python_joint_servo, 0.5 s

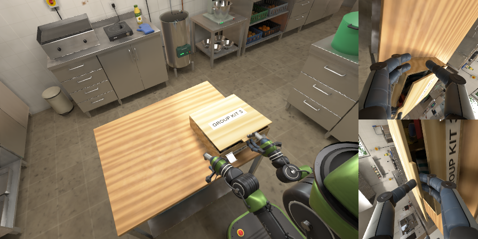R joints -59 -20 111 -104 -64 -77, 441 -17 151, 90 1 -44, -44 14 -89, 4, tips 0 -12 144, 12 8 146, -12 11 146. L joints 0 -35 138 -22 -28 -148, 430 239 160, 62 0 -79, 76 26 59, 30, tips 0 24 145, 12 -23 147, -12 -23 146. Torso joints 692. Base. Camera 120 471 952, 61 -22 -76, -46 -88 -11
right.servo_j([-1.028, -0.356, 1.946, -1.823, -1.122, -1.346])
right.gripper.move(0.004)
right.move_thumb(0.000, -0.012, 0.144)
right.move_index(0.012, 0.008, 0.146)
right.move_middle(-0.012, 0.011, 0.146)
left.servo_j([-0.006, -0.614, 2.409, -0.389, -0.481, -2.592])
left.gripper.move(0.030)
left.move_thumb(0.000, 0.024, 0.145)
left.move_index(0.012, -0.023, 0.147)
left.move_middle(-0.012, -0.023, 0.146)
torso.move(0.692)
base.move(0.000, 0.000, 0.000)

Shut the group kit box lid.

right.servo_j([-1.051, -0.348, 1.833, -1.896, -1.182, -1.228])
right.gripper.move(0.000)
right.move_thumb(0.000, -0.003, 0.140)
right.move_index(0.012, -0.001, 0.142)
right.move_middle(-0.012, 0.001, 0.142)
left.servo_j([-0.006, -0.616, 2.410, -0.389, -0.479, -2.592])
left.move_index(0.012, -0.024, 0.147)
